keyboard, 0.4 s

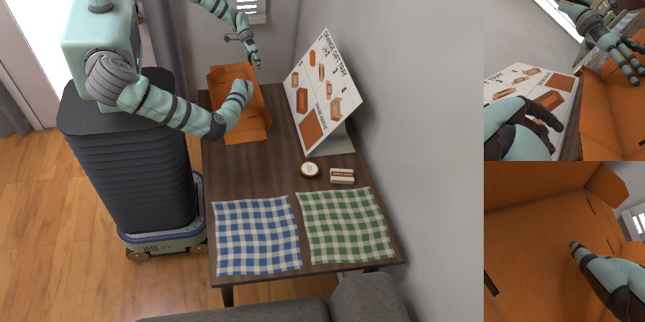R 6 1061 1067, 26 96 -7, -23 13 96, 25, tips 46 87 62, 22 120 82, 4 129 86. L 48 1006 1296, 20 91 -36, -44 41 80, 44, tips 13 0 101, 13 -78 102, 5 -36 62. Base. Camera 1063, -1 79 61, 100 1 0

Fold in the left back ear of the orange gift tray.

R> x15 index 0 -1 -1 L> a26 r6 s13 x1
